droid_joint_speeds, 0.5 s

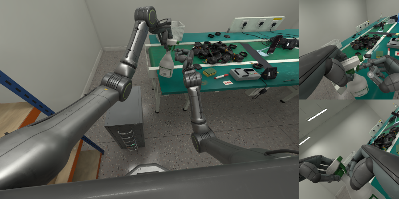R joints 25 8 115 -11 -45 96, 771 -231 260, 83 55 -2, 55 -82 19, 0, tips 25 53 95, 20 59 149, 7 52 88, -12 48 79, -27 47 71. L joints 74 -10 62 22 -79 12, 796 -194 277, 2 -37 -93, -86 47 -21, 24, tips 14 -33 147, 24 -76 149, 4 -75 150, -15 -69 145, -33 -71 130. Torso joints 619. Camera 134 -9 582, 63 -6 -78, -9 -100 0

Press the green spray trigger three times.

[-0.05, 0.13, 0.06, 0.07, -0.02, 0.07, 1.00, 0.000, 0.000, 0.000, -0.001, -0.002, 0.000, 0.000, 0.000, 0.000, 0.000, 0.000, 0.000, 0.000, 0.000, 0.000, 0.00, 0.00, 0.00, 0.00, 0.00, 0.00, 0.92, 0.002, 0.000, 0.001, 0.000, 0.000, 0.000, 0.000, 0.002, 0.000, 0.000, 0.000, 0.000, 0.000, 0.000, 0.000, 0.000]
